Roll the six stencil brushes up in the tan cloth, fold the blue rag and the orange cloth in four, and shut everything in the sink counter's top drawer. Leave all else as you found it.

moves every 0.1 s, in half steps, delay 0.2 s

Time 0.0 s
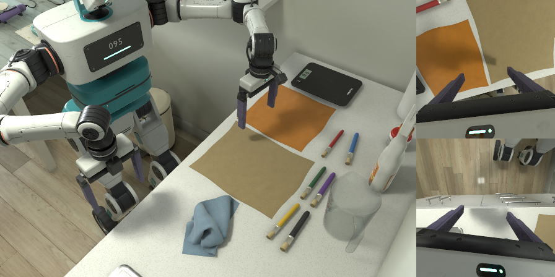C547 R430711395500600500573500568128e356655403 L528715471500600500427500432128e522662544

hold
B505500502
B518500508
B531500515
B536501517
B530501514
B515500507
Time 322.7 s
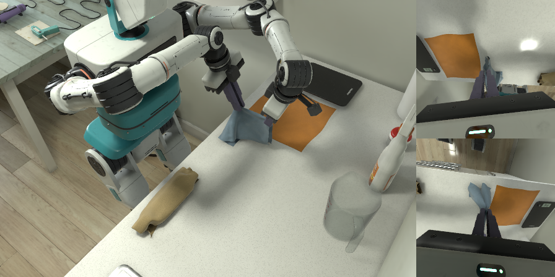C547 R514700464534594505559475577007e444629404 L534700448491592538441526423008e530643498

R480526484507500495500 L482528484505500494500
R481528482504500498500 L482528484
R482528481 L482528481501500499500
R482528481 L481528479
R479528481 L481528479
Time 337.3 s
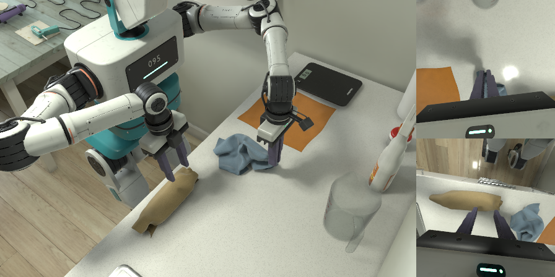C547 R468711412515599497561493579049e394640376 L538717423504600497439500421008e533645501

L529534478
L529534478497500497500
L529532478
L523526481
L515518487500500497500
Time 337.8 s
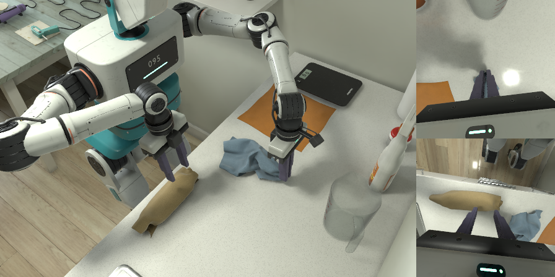C547 R468711412515599497561493579049e394640376 L546727417507600494439500421008e532652495

L508508494
L503502497
hold
L500500500
R503500503500500500496
R513500515499500501500
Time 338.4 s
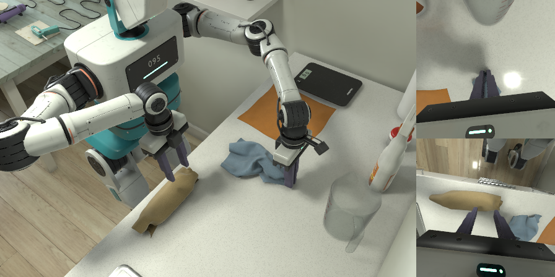C547 R468711412515599497561493579049e394640376 L549730414508600494439500421008e530656491

R525500529497500503486
R541500544497500503500e570472519
R550502555497500503476e585468529
R555502559496498504500e592474536
R556500560496498504492e592480542
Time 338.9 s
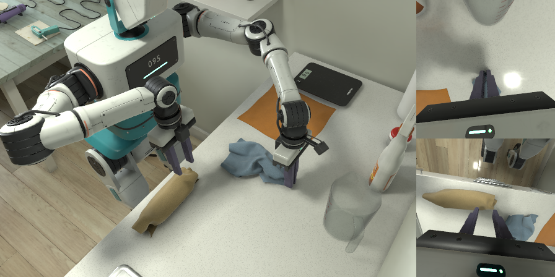C547 R474711418513599496561496579035e404636378 L549730414508600494439500421008e530656492

R556502560499500504500e585486544
R557504559500500503494
R559508557501500501500
R560510559503500500496
R559510557
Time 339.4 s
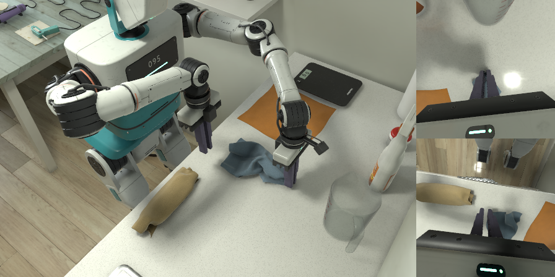C547 R489712435508599493561501580011e429631390 L549730414508600494439500421008e530656492

R559510554501500501495
R557514550e556510552
R553518546
R544526532
R535534519501500499500
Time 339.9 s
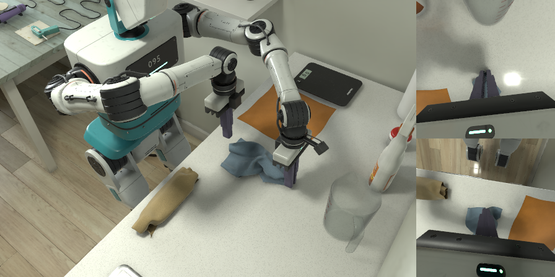C547 R506715450506600494561501579000e448634404 L549730414508600494439500421008e530656492

R527538512
R521538506
R516536504
R509530503
R503526500
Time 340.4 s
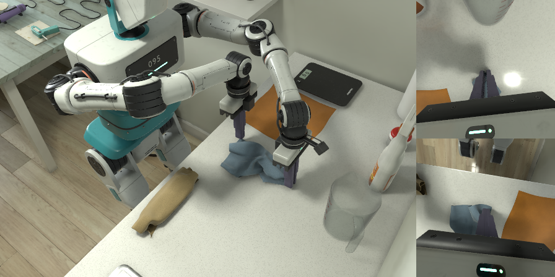C547 R515724456506600494561501579000e456641411 L549730414508600494439500421008e530656492

R500524500
R500520500
R500514500
R501508499
hold
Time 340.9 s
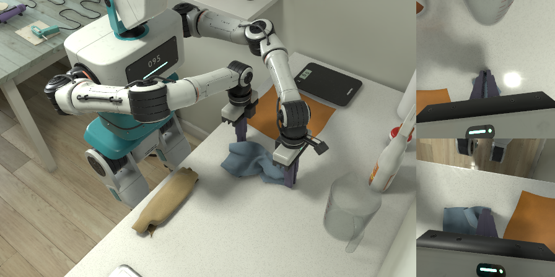C547 R516731456506600495561500579000e458644411 L549730414508600494439500421008e530656492

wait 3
R500506500
R502504504
R503504508
R506504514
R508504521
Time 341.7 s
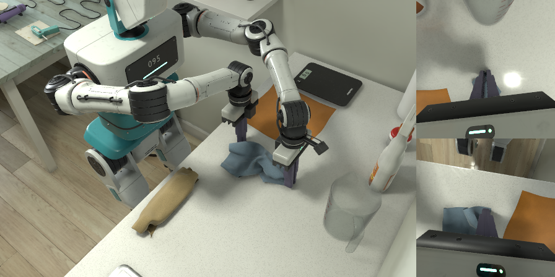C547 R516731457506600495561500579000e458645412 L549730414508600494439500421008e530656492

R509504522
R508506521
R508506521
R508506524
R508506524
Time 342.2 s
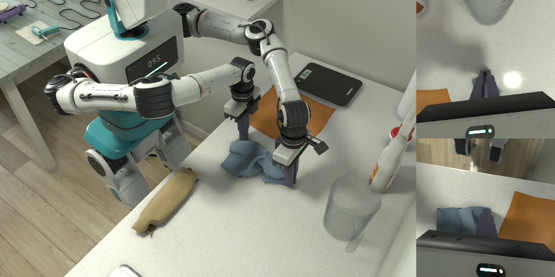C547 R518731462506600494561501579000e461645416 L549730414508600494439500421008e530656492

R508506524
R509506522
R508506521
R505506518
R505506515
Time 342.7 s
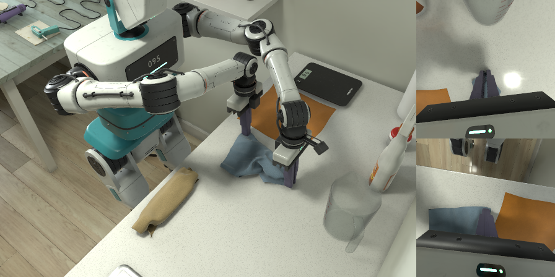C547 R521731467506600494561501579000e463647421 L549730414508600494439500421008e530656492

hold
hold
hold
R497498500
R494488497500498500514
R488476483500496500500
